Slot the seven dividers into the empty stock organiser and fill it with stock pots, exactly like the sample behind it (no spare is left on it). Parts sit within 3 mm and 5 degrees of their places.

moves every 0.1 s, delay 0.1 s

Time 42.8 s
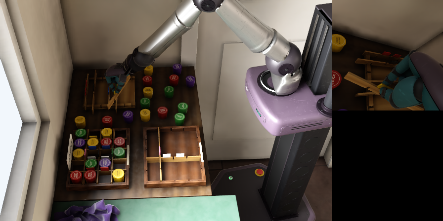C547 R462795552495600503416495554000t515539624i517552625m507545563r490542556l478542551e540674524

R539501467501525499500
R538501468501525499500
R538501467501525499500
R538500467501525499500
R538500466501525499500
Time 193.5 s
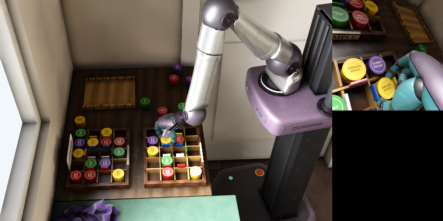C547 R506811508500600499428500569024t513519623i515573625m507543571r490540562l479539556e543674506

Rt504492501i500509500m500500504r500499503l501499503
Rt504492501i500510501l500500502
R500501500t504492501i500510501r500500502
R500494500t503493501i500511501m499500501l500500501
R499486501i500511501r500500502l500500501
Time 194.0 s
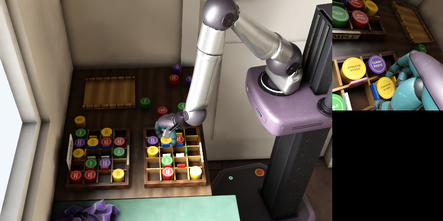C547 R506811508500600500428500569030t515515624i515576625m506543573r490540565l479538558e543674506

R498479505m500500501r500501501
R499477512500499500500i500496500l500501501
R496483528500497500500t501500500i500494500
R492491544500496500500t499504500i500494500
R491497559500494500500t498505500
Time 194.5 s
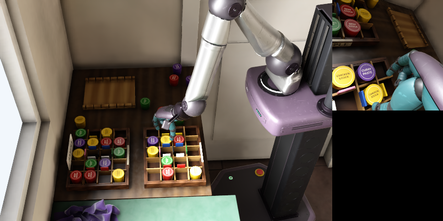C547 R504804515500600500426500567035t517511625i515579626m506543574r490540566l479539559e548668512

R493498567500493501500
R499499572500492500500
R504499573500492500500
R509499573500492500500
R514499572501491500500
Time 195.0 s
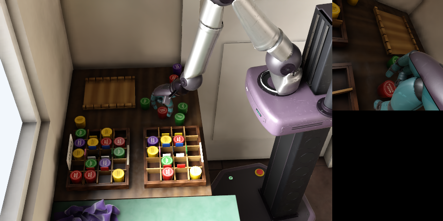C547 R503804544500600500419500559031t515515625i515578626m506543574r490541566l479539560e547666530

R520499570501491500500
R525500568500491500500e523500573
R531500565500491500500e531500574
R536500563500491501500e539501571
R541499560500491501500e546501565
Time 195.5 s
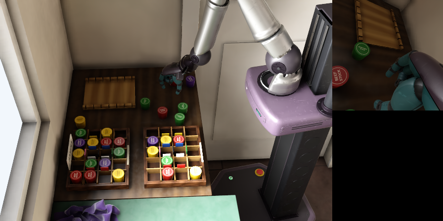C547 R515804575500600500411500546031t515515625i515578626m506543574r490541566l479539560e557666560

R545500557500492501500e552502559
R544505550500493500500e550506553
R540510541500494500500
R529514527500495500500
R518514515
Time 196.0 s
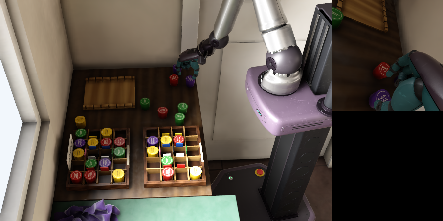C547 R531806592500600500408500539031t515515625i515578626m506543574r490541566l479539560e576669581

R508510506
hold
hold
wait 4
R500500499
hold
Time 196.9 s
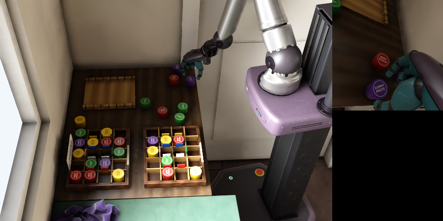C547 R532809594500600500407500537031t515515625i515578626m506543574r490541566l479539560e577671584

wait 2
R500504499
R499508498500499500500
R499512499
R500511500
R500509500
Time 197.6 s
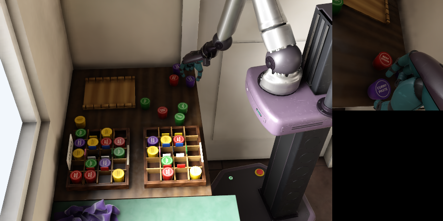C547 R532812594500600500407500537031t515515625i515578626m506543574r490541566l479539560e574674586

R501505499
R501503499
R501501499
hold
hold
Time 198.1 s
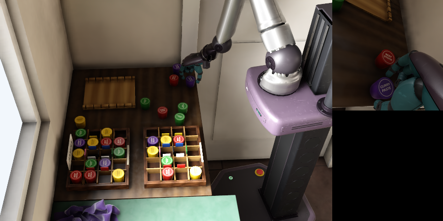C547 R532814594500600500407500537031t515515625i515578626m506543574r490541566l479539560e573676587

Rt500504500i500495500
hold
Ri500495500
Rt500505500i500494500
Rt500505500i500494500
Rt500506500i500494500
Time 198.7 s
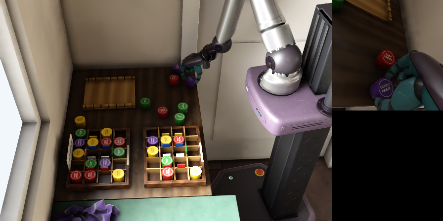C547 R532814594500600500407500537022t516520625i515571626m507543574r490541566l479539560e573676587

Rt500504499i500496499m500500499
Rt500506498i501493498m500500497r500500497l500500498
hold
R500497500t500509499i501491499m500500497r500500497l501500497
R500494500i500492499m500500497r500500497
R501487499m500500497l501501498
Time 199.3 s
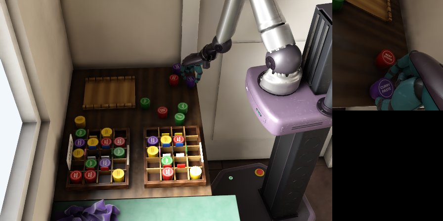C547 R532813594500600500407500537022t515520625i515570626m507543571r490541563l479539557e574675587

R501481499
R500470498m500500497r500501498l500501498
R497462496
R489463488500501500500
R479471478500503500500
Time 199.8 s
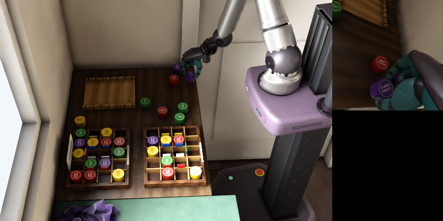C547 R531803593500600500407499537022t515521625i515571626m507544567r490541560l479541554e580665578

R467483466500504500500
R460492456500505500500
R457497448500505500500
R458498444500505500500
R462499441500506500500
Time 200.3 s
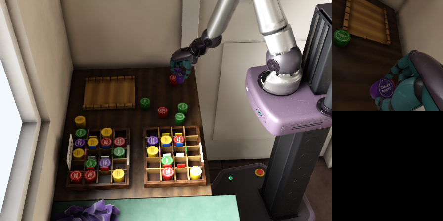C547 R515797575500600500410500543022t515521625i515570626m507544566r490541560l479541554e564661558

R466499438500506500500
R471499435500506500500
R476499433500506500500
R483499431500506500500e490503428
R489499430500507501500e498504428
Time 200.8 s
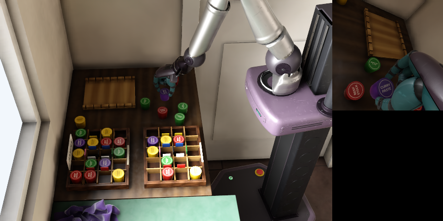C547 R503797551500600500413500550022t515521625i515570626m507544566r490541560l479541554e554662529

R495499429500507501500e506504429
R501499429500507500500e513505433
R508499430500506500500
R514500431500506500500
R521500433500506500500
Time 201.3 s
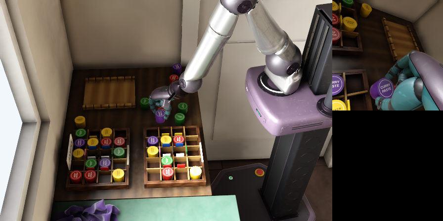C547 R502797521499600500419499558022t515521625i515570626m507544566r490541560l479541554e558663504

R526500434499506500500
R530500436499506499500
R533500440499506499500
R533501447500505499500
R530502456500504500500
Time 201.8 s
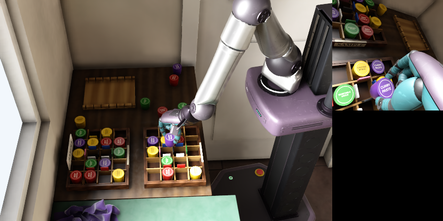C547 R514797492499600500424499565022t515521625i515570626m507543566r490541560l479541554e564664495

R521505471500503500500
R512507484
R505506494
hold
hold
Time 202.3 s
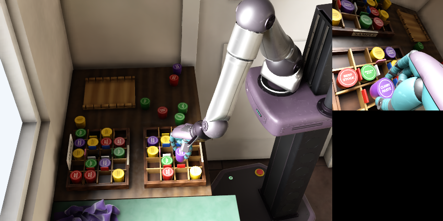C547 R519799484499600501426499567022t515521625i515570626m507543566r490541560l479541554e564666490

hold
R501499501
hold
R501499502
hold
R501499502
R501499502
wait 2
R500505503t499508498m500501500r499501499l500500499
R500512504
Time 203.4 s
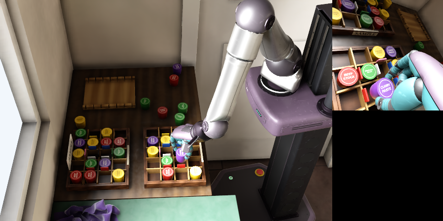C547 R519799484499600500426499567022t515521625i515570626m507544566r490541560l479541554e564666490

R500519503500499500500
R500522502e493516482
R500522501
R501519501
R501515501
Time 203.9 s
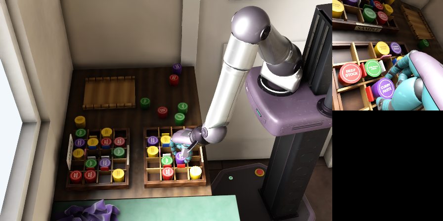C547 R519808484500600500426499567022t514521624i515570626m507544566r490542559l478541553e561672484

R501511501
Rt502508499
R500503501
hold
hold
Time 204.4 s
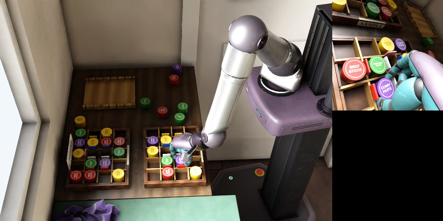C547 R519811484500600500425500567022t513521624i515570626m507544566r490542559l478541553e560674482

R500501501500502500500
R500501501500504500500
R500501501500505500500
R500501501500504500500t504508499
R500502500
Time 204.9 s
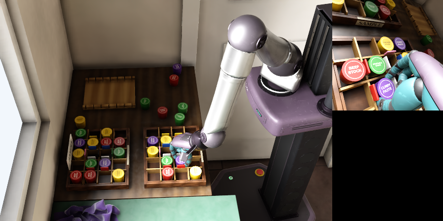C547 R519811484500600500428500569022t512520624i515570626m507544566r490542559l478541553e559674483

R500503500
hold
hold
R500503500500501501500
R499502500500502501500
R499502499501503501500t506508499
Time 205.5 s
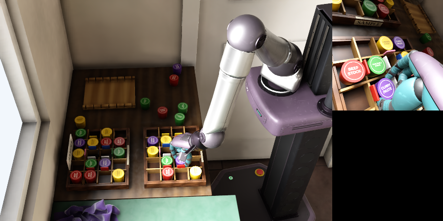C547 R519811484500600499429501571022t512520624i515570626m507544566r490542559l478541553e558675483

R499503499
hold
R499505500
hold
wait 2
Rt503504500i500496499
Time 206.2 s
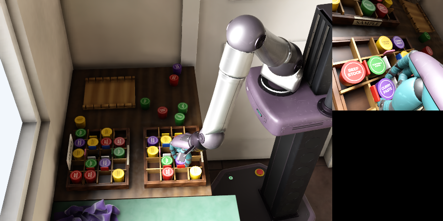C547 R519811484500600500431500572022t511520624i515570626m507544566r490542559l478541553e558675483

Rt500501500i500501500
Rt500498500i500502500
Rt501495500i500504500
Rt502492501i500510500m500500502r500500502l500500502
Rt504491501i501510500r500499504l500500503
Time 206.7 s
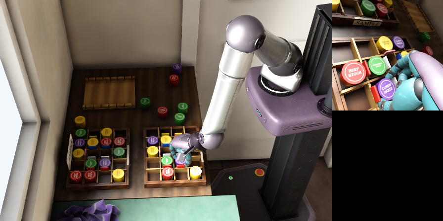C547 R519811484500600500431500572023t510520623i514571625m507544567r490542560l478541554e558675483

Rt506490501i501511500r500499504
Rt507489501i501512500m500499505r500498503
Rt507488501i501513500r500499503l500500502
Rt508488502i501513501m499500505r500500502
Rt508488502i501514501r500500502
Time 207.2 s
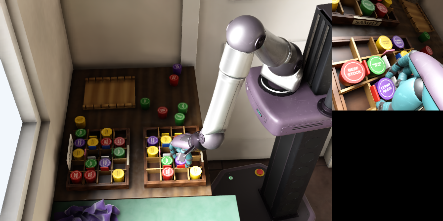C547 R519811484500600500431500572029t514514624i515574624m506544573r490540565l478540558e558675483

Ri501514501
R498501500i500515501l501499501
R498494499t506490500
R499486501i500508500
R499478505500501500500t501498500l500499501
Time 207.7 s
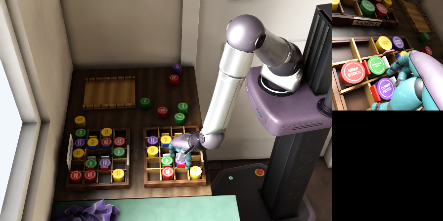C547 R518809484500600500431500572045t520505625i515587625m506544574r490540566l479539559e559674484

R500478516500504500500t496508500i501500500
R500485528500507500500t495510500i500496501
R500493543500511500500i500492500
R499498556500514500500i500492500e495495514
R498499566500516500500e493496515
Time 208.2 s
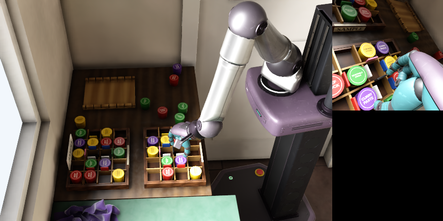C547 R518804497500600500439500580033t515515625i516580626m506544574r490540566l478539559e559668491

R498500570500517500500i499498500
R498499571500517500500
R499499571500518500500
R499499571500518501500
R499499571500518501500
